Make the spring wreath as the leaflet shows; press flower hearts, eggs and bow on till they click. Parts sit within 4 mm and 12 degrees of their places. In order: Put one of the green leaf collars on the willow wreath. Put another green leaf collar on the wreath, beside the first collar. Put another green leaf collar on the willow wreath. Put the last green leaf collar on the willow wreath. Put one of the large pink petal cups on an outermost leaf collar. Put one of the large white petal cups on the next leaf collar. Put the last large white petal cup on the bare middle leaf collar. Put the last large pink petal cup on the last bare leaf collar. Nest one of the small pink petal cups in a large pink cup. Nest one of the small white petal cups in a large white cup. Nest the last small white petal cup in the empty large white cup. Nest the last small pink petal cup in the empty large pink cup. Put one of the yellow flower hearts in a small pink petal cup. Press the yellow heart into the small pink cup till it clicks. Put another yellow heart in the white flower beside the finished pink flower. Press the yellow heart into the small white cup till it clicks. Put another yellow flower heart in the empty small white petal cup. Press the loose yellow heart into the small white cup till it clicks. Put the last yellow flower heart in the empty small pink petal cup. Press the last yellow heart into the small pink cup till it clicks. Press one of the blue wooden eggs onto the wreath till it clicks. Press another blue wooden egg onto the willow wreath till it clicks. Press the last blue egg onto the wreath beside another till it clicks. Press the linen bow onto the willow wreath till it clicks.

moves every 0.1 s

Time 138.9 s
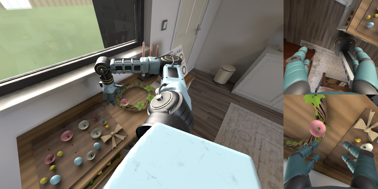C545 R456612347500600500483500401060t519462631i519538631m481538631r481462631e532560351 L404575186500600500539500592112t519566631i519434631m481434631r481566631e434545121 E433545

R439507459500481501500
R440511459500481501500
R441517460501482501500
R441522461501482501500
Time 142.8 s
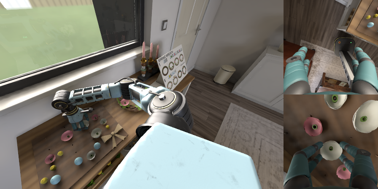C545 R414637321500600500527500404038t519474631i519529631m481528631r481471631e489581338 L405575186500600500539500592112t519566631i519434631m481434631r481566631e434545121 E433545

R502496500
R502490500i500488497
R501480500r500514496
R501468500
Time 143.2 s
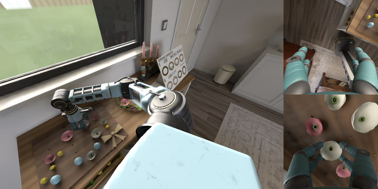C545 R414635321500600500527500404035t519476630i519527631m481527631r481472631e489580339 L405575186500600500539500592112t519566631i519434631m481434631r481566631e434545121 E433545

R501463500
R501465500
R501475500
R501485500
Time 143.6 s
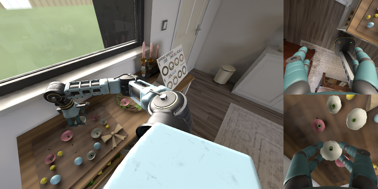C545 R414624321500600500527500404035t519476630i519527631m481527631r481472631e488576340 L405575186500600500539500592112t519566631i519434631m481434631r481566631e434545121 E433545

R501493500
hold
hold
hold
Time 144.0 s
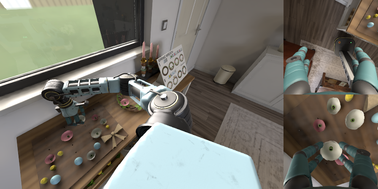C545 R414623321500600500527500404035t519476630i519527631m481527631r481472631e488576340 L405575186500600500539500592112t519566631i519434631m481434631r481566631e434545121 E433545

R511497503
R522493508
R538488515
R552484521
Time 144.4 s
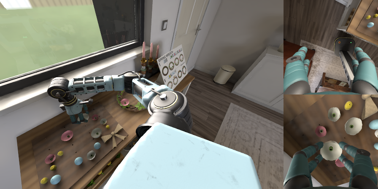C545 R421620323499600500527501404035t519476630i519527631m481527631r481472631e493575343 L405575186500600500539500592112t519566631i519434631m481434631r481566631e435545121 E433545

R561485525499499499500
R567487527
R568492527
R569495527500499499500
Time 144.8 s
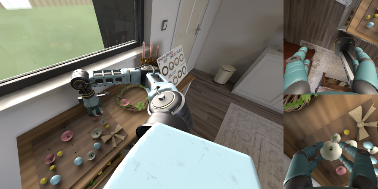C545 R441617332499600500528500404035t519476630i519527631m481527631r481472631e512571350 L405575186500600500539500592112t519566631i519434631m481434631r481566631e434545120 E433545

R569498527
R570498528
R570499528
R570499528
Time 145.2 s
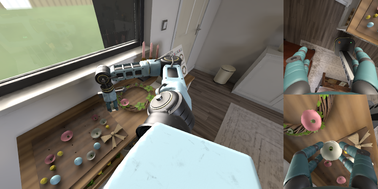C545 R462616340499600500528501404035t519476630i519527631m481527631r481472631e536559351 L404575186500600500539500592112t519566631i519434631m481434631r481566631e434545120 E433545

R569499527
R568499527
R563499524e549454468
R555498521500499499500e538465470
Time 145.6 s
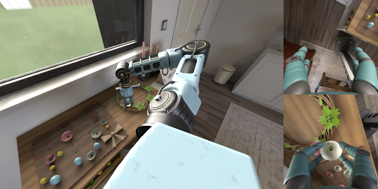C545 R483617349499600500529500404035t519476630i519527631m481527631r481472631e554542343 L404575186500600500539500592112t519566631i519434631m481434631r481566631e434545121 E433545

R543499516
R531499512
R518500507
R509499503
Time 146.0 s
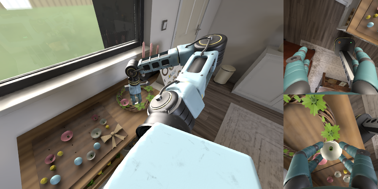C545 R492617353500600500529500404035t519476630i519527631m481527631r481472631e562535336 L404575186500600500539500592112t519566631i519434631m481434631r481566631e433545121 E433545

hold
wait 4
R500500498
hold
hold
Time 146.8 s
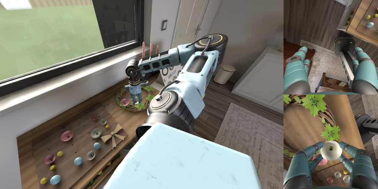C545 R492617352500600500529500404035t519476630i519527631m481527631r481472631e562535336 L404575186500600500539500592112t519566631i519434631m481434631r481566631e434545121 E433545

hold
Rt499506499i501488497m501486496r501513497
hold
hold
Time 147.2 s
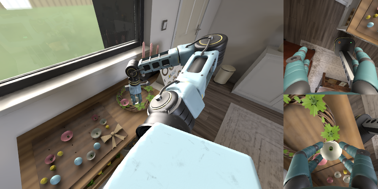C545 R492617352500600500529500404035t519475631i519527631m481527631r481472631e562535336 L404575186500600500539500592112t519566631i519434631m481434631r481566631e434545121 E433545

R510502503
R519504505
R523508506
R521510505
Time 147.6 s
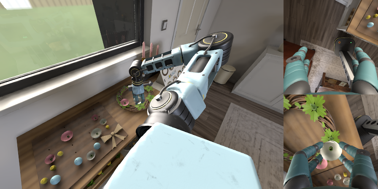C545 R497618354500600500529500404035t519475631i519527631m481527631r481472631e564533333 L404575186500600500539500592112t519566631i519434631m481434631r481566631e434545121 E433545

R514512503
R507511502
R503511500
R501509500
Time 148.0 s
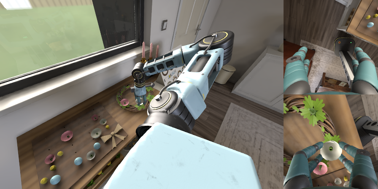C545 R499622355500600500529500404035t519475631i519527631m481527631r481472631e564532333 L404575186500600500539500592112t519566631i519434631m481434631r481566631e434545121 E433545

R501507499
hold
hold
hold
hold
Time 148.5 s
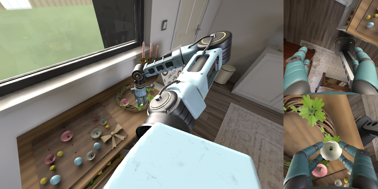C545 R500623355500600500529500404035t519475631i519527631m481527631r481472631e564533333 L404575186500600500539500592112t519566631i519434631m481434631r481566631e434545121 E433545

R501505500
R501511500
R501514500
R501513499
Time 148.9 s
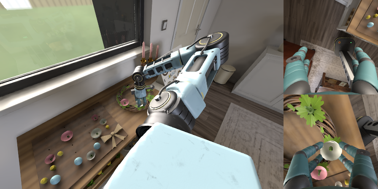C545 R500627355500600500529500404035t519475631i519527631m481527631r481472631e563534334 L404575186500600500539500592112t519566631i519434631m481434631r481566631e434545121 E433545

R501508499
hold
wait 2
Rt500503500i500494499m500493499r500507499
Rt500501500i500501500m500501500r500501500
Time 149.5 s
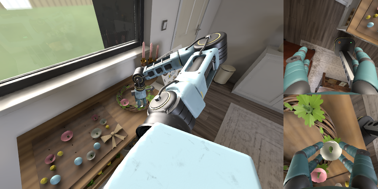C545 R500628355500600500529500404036t519475631i519527631m481527631r481471631e562534335 L404575186500600500539500592112t519566631i519434631m481434631r481566631e434545121 E433545

Rt500498500i500502500m500502500r500498500
Rt500496500i500504500m500504500r500496500
Rt500488500i500510500m500510500r500490500
Rt500486500i500512500m500511500r500488500
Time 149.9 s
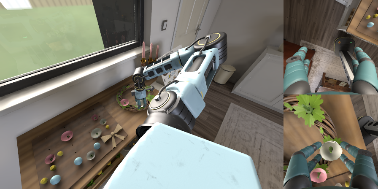C545 R500628355500600500529500404050t519467631i519534631m481534631r481465631e562534335 L404575186500600500539500592112t519566631i519434631m481434631r481566631e434545121 E433545

Rt500491500i500507500m500507500r500493500
Rt500497500r500498500
Rr500501500
R500498499i500499500
R500492499r500501500
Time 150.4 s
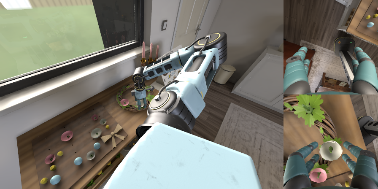C545 R499628355500600500529500404061t519461631i519539631m481538631r481461631e562534335 L404575186500600500539500592112t519566631i519434631m481434631r481566631e434545121 E433545

R501483499r500501500
R498470498500502500500
R494456494500504500500e511495489
R482454486500507500500
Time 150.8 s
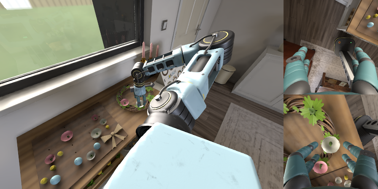C545 R498618354500600501527500404060t519462631i519538631m481538631r481462631e564532333 L404575186500600500539500592112t519566631i519434631m481434631r481566631e434545121 E433545

R468464475500510501500
R456480465499512500500
R448493460499513500500
R444500457499514500500
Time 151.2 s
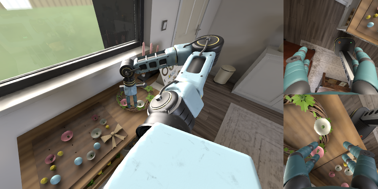C545 R485612344501600500515500401060t519461631i519538631m481538631r481462631e560536338 L404575186500600500539500592112t519566631i519434631m481434631r481566631e434545121 E433545

R443503457500514501500
R444505456500514501500
R444508456500513501500
R445512457500513501500
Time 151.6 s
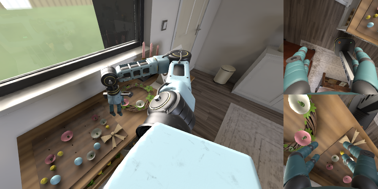C545 R467614330501600500500500400060t519462631i519538631m481538631r481462631e543552349 L404575186500600500539500592112t519566631i519434631m481434631r481566631e434545121 E433545

R446517457500513501500
R447520458500514501500
R448523458500514501500e432547492
R451524461500513501500
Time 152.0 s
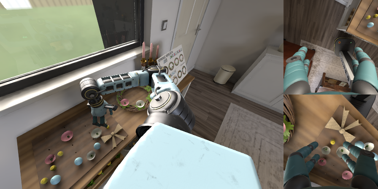C545 R450620317501600500485500401060t519462631i519538631m481538631r481462631e521571350 L404575186500600500539500592112t519566631i519434631m481434631r481566631e434545120 E433545

R456523465500511501500
R465519472500508501500
R475514479
R484509487
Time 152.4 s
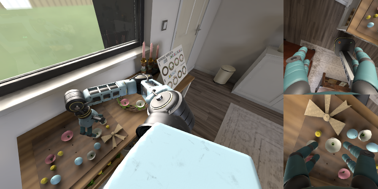C545 R439626309501600500476500403060t519462631i519538631m481538631r481462631e506580346 L405575186500600500539500592112t519566631i519434631m481434631r481566631e434545121 E433545

R492505493
hold
R500501499500500501500
hold
hold
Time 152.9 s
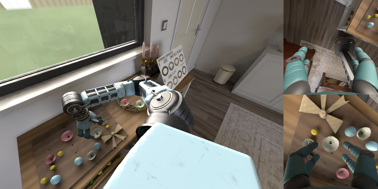C545 R437627308500600500476500403060t519462631i519538631m481538631r481462631e503581345 L405575186500600500539500592112t519566631i519434631m481434631r481566631e434545121 E433545

hold
hold
hold
R501500501
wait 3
R501507500
R501515500
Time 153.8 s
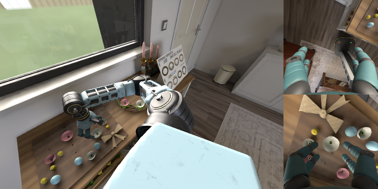C545 R437627308500600500476500403060t519462631i519538631m481538631r481462631e504581345 L405575186500600500539500592112t519566631i519434631m481434631r481566631e434545121 E433545

R502523500
R501525500
R501522500
R501517500
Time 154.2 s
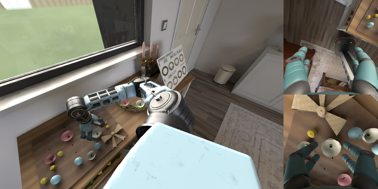C545 R437635308500600500476500403060t519462631i519538631m481538631r481462631e504583344 L405575186500600500539500592112t519566631i519434631m481434631r481566631e434545121 E433545

R502510500
hold
hold
R501500500
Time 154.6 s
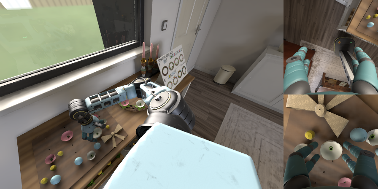C545 R437637308500600500476500403060t519462631i519538631m481538631r481462631e505584344 L405575186500600500539500592112t519566631i519434631m481434631r481566631e434545121 E433545

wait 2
Rt500505500i500495500m500495500r500505500
hold
Rt500505500i500495500m500495500r500505500
Rt500505500i500495500m500495500r500505500
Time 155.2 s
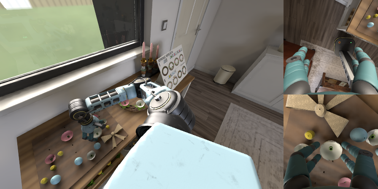C545 R437637308500600500476500403051t519467631i519534631m481534631r481466631e505584344 L405575186500600500539500592112t519566631i519434631m481434631r481566631e434545121 E433545

Rt500505500i500495500m500495500r500505500
Rt500505500i500495500m500495500r500505500
Rt500505500i500495500m500495500r500505500
Rt500505500i500495500m500495500r500505500
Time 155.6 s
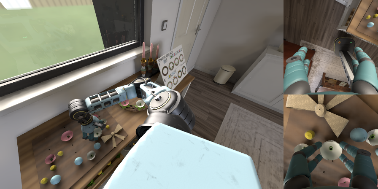C545 R437637308500600500476500403041t519472631i519529631m481530631r481471631e505584344 L405575186500600500539500592112t519566631i519434631m481434631r481566631e434545121 E433545

Rt500501500i500499500m500499500r500501500
Rt500504499i500494499m500494499r500506499
Rt500507498i500489497m500488497r500511497
Rt500509497i500486496m500485496r500514496
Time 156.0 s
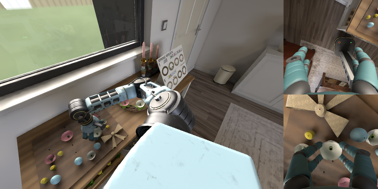C545 R437637308500600500476500403037t519474631i519527631m481528631r481473631e505584344 L405575186500600500539500592112t519566631i519434631m481434631r481566631e434545121 E433545

R501496500i500487497m500487497
R501490500
R501480500t499506499r500512497
R500468500
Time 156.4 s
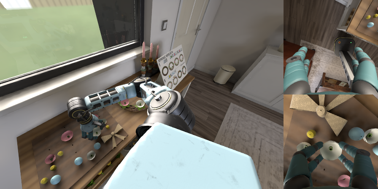C545 R437634308500600500476500403036t519475630i519527630m481527631r481473630e505583344 L405575186500600500539500592112t519566631i519434631m481434631r481566631e434545121 E433545

R501464500
R501466500
R501475500
R501485500
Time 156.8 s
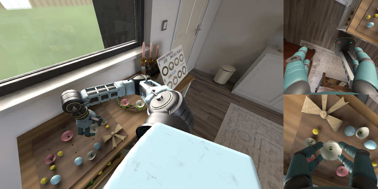C545 R437624308500600500476500403036t519474630i519526630m481527631r481473630e504580345 L405575186500600500539500592112t519566631i519434631m481434631r481566631e434545121 E433545

hold
hold
hold
hold
R509497507500499500500
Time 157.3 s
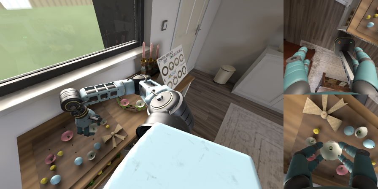C545 R437623308500600500476500403036t519474630i519526630m481527631r481473630e503580345 L405575186500600500539500592112t519566631i519434631m481434631r481566631e434545121 E433545

R518494515500498500500
R532489527500495500500
R544486537500493500500
R552485544500492500500
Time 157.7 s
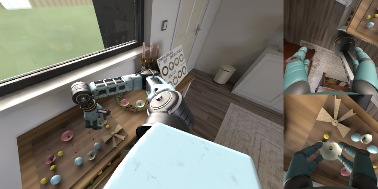C545 R447620316499600500481500402036t519474630i519526630m481526631r481473630e513576349 L405575186500600500539500592112t519566631i519434631m481434631r481566631e434545121 E433545

R556486547500492500500
R557490548500492499500
R557493548500491499500
R557497549500491499500
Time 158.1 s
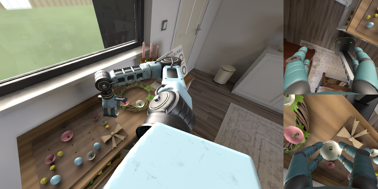C545 R464617331500600500490500400036t519474630i519526630m481526631r481473630e536560351 L404575186500600500539500592112t519566631i519434631m481434631r481566631e434545120 E433545

R557498548500491499500e559440479
R557498549500491499500
R557498549501492500500
R558498549501492500500
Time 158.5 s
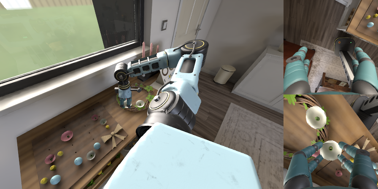C545 R482617347500600500500500400036t519474630i519526630m481526631r481473630e553541343 L404575186500600500539500592112t519566631i519434631m481434631r481566631e434545121 E433545

R558499548501492500500
R558499548500491500500
R556499547500491500500e521483476
R552499544500492499500e517490481
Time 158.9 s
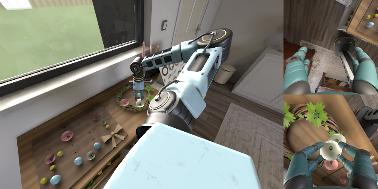C545 R499617362499600499509499400036t519474630i519526630m481526631r481473630e563531334 L404575186500600500539500592112t519566631i519434631m481434631r481566631e434545121 E433545

R546499538501493499500
R536499529
R526499521
R515499512
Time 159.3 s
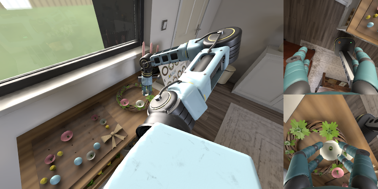C545 R510616371500600500514500401036t519474630i519526630m481525630r481473630e566530330 L404575186500600500539500592112t519566631i519434631m481434631r481566631e433545121 E433545

hold
hold
hold
hold
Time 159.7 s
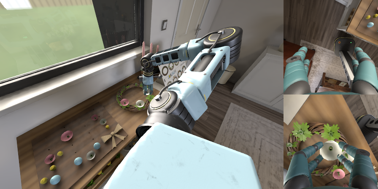C545 R511616372500600500514500401036t519474630i519526630m481525630r481473630e566529329 L404575186500600500539500592112t519566631i519434631m481434631r481566631e434545121 E433545

hold
hold
hold
R501499498
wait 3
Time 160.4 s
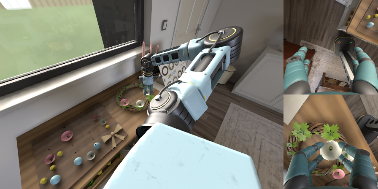C545 R511616372500600500514500401036t519474631i519526631m481526631r481473630e566529329 L404575186500600500539500592112t519566631i519434631m481434631r481566631e433545121 E433545

R500500499
hold
R502500499
R510502501
R519504502
R523508503
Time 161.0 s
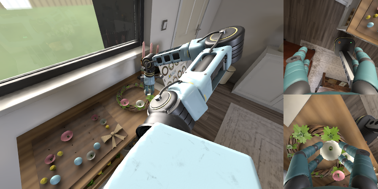C545 R515617373500600500514500401036t519474631i519526631m481526631r481473630e567529329 L404575186500600500539500592112t519566631i519434631m481434631r481566631e434545121 E433545

R522511502
R515511502
R508511501
R503510500
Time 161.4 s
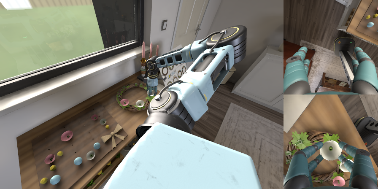C545 R519621373500600500514500401036t519474631i519526631m481526631r481473630e568529327 L404575186500600500539500592112t519566631i519434631m481434631r481566631e433545121 E433545

R501509499
R501507499
hold
hold
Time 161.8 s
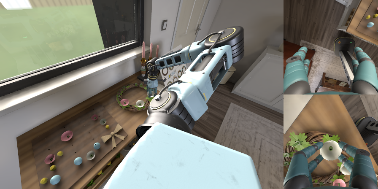C545 R519623373500600500514500401036t519474631i519526631m481526631r481473630e567529328 L404575186500600500539500592112t519566631i519434631m481434631r481566631e434545121 E433545

hold
R500499499
hold
R500502499
R501509499
R501513499
R501514500
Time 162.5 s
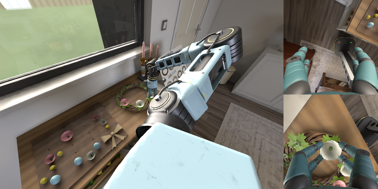C545 R519625373500600500514500401036t519474631i519526631m481526631r481473630e566530329 L404575186500600500539500592112t519566631i519434631m481434631r481566631e433545121 E433545

R500510500
R501506499
hold
hold
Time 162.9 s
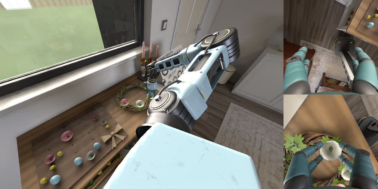C545 R519628373500600500514500401036t519474631i519526631m481526631r481473630e566530330 L404575186500600500539500592112t519566631i519434631m481434631r481566631e434545121 E433545

hold
Rt500503500i500494499m500495499r500506499
Rt500499500i500499500m500499500r500499500
Rt500498500i500502500m500502500r500498500
R500500500t500496500i500504500m500504500r500496500
Rt500490500i500511500m500511500r500490500
Rt500489500i500512500m500512500r500489500
